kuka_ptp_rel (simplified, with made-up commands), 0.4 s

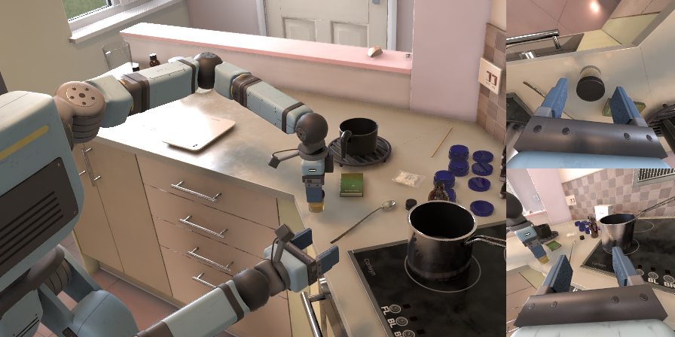R joints 71 0 -94 72 -64 -13 137, 644 268 137, 42 91 0, 91 -42 0, 66. L joints 55 78 -65 102 81 -81 -139, 510 559 59, 0 0 -100, -32 95 0, 70. Torso joints 338. Camera 994 -487 833, -46 72 -52, 87 47 -11

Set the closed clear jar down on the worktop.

R: PTP_REL {A1 0.00, A2 -0.06, A3 0.03, A4 -0.11, A5 -0.03, A6 0.07, A7 0.03}
L: PTP_REL {A1 4.90, A2 1.34, A3 4.33, A4 1.82, A5 3.47, A6 -8.66, A7 0.01}
